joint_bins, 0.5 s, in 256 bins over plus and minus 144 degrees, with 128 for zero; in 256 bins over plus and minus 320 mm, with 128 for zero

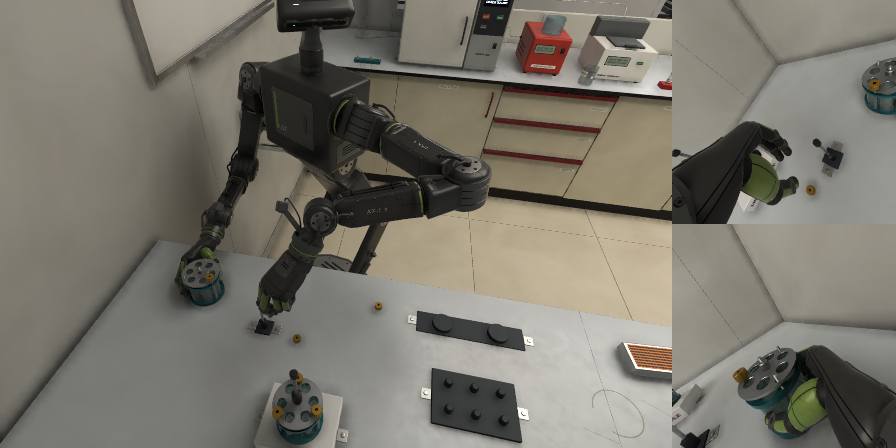R joints 13 8 -40 94 -4 -23 90, 514 87 37, 31 88 -36, 95 -28 13, 72, tips 15 10 125, 21 103 125, 4 90 126, -13 93 122, -27 93 108. L joints 117 79 -123 120 64 -53 47, 455 338 146, 0 0 -100, -100 5 0, 30, tips 15 -24 125, 24 -69 125, 6 -70 126, -10 -40 66, -21 -40 59. Torso joints 450. Base. Camera 726 740 824, -54 -49 -69, -68 73 1

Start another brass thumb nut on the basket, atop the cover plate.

128 128 128 128 128 128 128 151 128 128 128 128 128 128 128 128 128 128 128 128 128 128 128 121 130 125 123 127 139 118 80 128 128 128 128 128 128 128 128 128 128 128 128 128 128 128 128 128 128 128
